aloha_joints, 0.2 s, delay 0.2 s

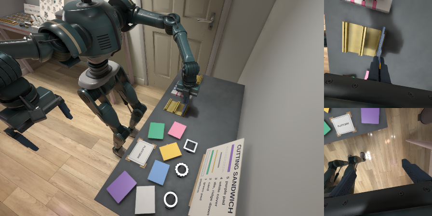R joints 44 113 -35 110 110 -95 6, 281 -506 1131, 0 0 -100, 0 -100 0, 110. L joints 90 2 -113 56 -77 71 -37, 551 5 902, 1 0 -100, 100 1 1, 1. Torso joints 438. Base. Camera 683 -596 1513, -28 60 -75, 90 43 0
[1.566, 0.028, -1.971, 0.981, -1.348, 1.233, -0.648, 0.01, 0.775, 1.981, -0.606, 1.923, 1.916, -1.661, 0.104, 1.00, 0.438, 0.000, 0.000, 0.000]

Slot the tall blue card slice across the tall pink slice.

[1.633, 0.108, -1.948, 1.107, -1.345, 1.265, -0.739, 0.00, 0.774, 1.981, -0.605, 1.924, 1.916, -1.662, 0.105, 1.00, 0.438, 0.000, 0.000, 0.000]
